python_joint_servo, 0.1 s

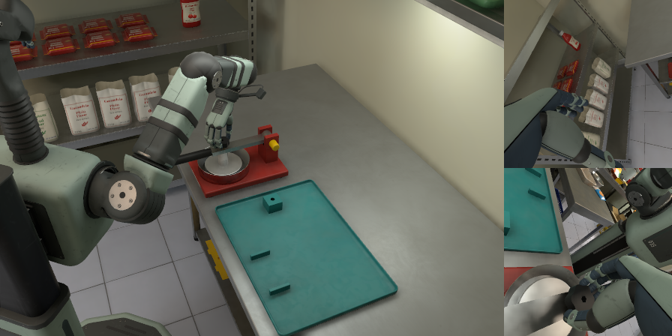R joints 132 11 -2 74 -46 -96 -130, 462 -245 128, 0 -1 -100, -98 19 -1, 35, tips 13 12 104, 18 59 105, 3 61 106, -10 56 102. L joints 168 -14 -59 106 -61 -33 1, 428 343 321, 0 0 -100, -100 0 0, 81, tips 13 10 103, 18 -89 104, 3 -89 105, -11 -90 102. Torso joints 597. Base. Camera -524 -677 915, 73 26 -64, 33 -94 -1
right.servo_j([2.309, 0.190, -0.042, 1.294, -0.797, -1.672, -2.269])
right.gripper.move(0.035)
right.move_thumb(0.013, 0.012, 0.104)
right.move_index(0.018, 0.059, 0.105)
right.move_middle(0.003, 0.061, 0.106)
right.move_ring(-0.010, 0.056, 0.102)
left.servo_j([2.928, -0.249, -1.031, 1.846, -1.058, -0.570, 0.014])
left.gripper.move(0.081)
left.move_thumb(0.013, 0.010, 0.103)
left.move_index(0.018, -0.089, 0.104)
left.move_middle(0.003, -0.089, 0.105)
left.move_ring(-0.011, -0.090, 0.102)
torso.move(0.597)
base.move(0.000, 0.000, 0.000)

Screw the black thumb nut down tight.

right.servo_j([2.329, 0.263, -0.005, 1.334, -0.703, -1.597, -2.157])
right.gripper.move(0.017)
right.move_thumb(0.014, 0.033, 0.100)
right.move_index(0.018, 0.051, 0.103)
right.move_middle(0.003, 0.056, 0.104)
left.servo_j([2.927, -0.249, -1.031, 1.845, -1.058, -0.570, 0.015])
